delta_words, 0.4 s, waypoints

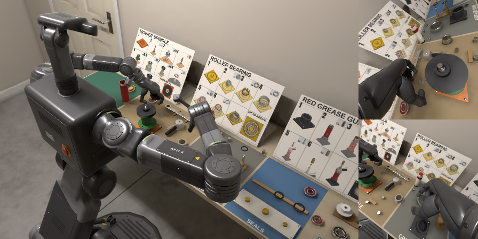R 55 851 948, -29 94 18, 53 0 85, 19, tips 15 23 124, 15 71 125, 6 43 74, -10 40 66, -22 39 60. L -136 958 1233, 0 100 -6, -100 0 7, 33, tips 16 -14 109, 16 -80 114, 6 -44 74, -10 -40 66, -22 -39 59. Base. Camera 1054, 0 65 76, 100 0 0

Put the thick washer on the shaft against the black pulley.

R right 0 close 1t500500500i500500500m500500500r500500500l500500500 L right 26 down 50 away 20 tipaway 2 cw 13 tipright 1 close 6t500494499i501507493m500500498r500500500l500500500 B500500500
